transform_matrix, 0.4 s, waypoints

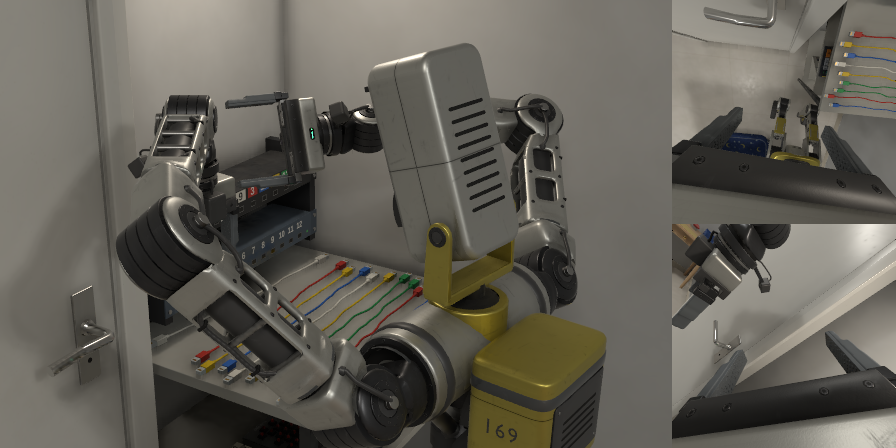R 447 -3 418, 48 88 0, 37 -20 91, 110. L 367 168 297, 0 0 -100, 0 -100 0, 110. Base. Camera -525 983 832, 58 -73 -37, -78 -63 0
right matrix: -0.797 0.366 0.480 0.447 0.437 -0.200 0.877 -0.003 0.417 0.909 0.000 0.418; gripper: 0.110
left matrix: 1.000 0.002 0.000 0.367 0.002 -1.000 0.000 0.168 0.000 0.000 -1.000 0.297; gripper: 0.110
base: 0.000 0.000 0.000

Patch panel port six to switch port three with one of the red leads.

right matrix: -0.510 0.617 0.599 0.452 0.335 -0.498 0.799 -0.024 0.792 0.609 0.047 0.417
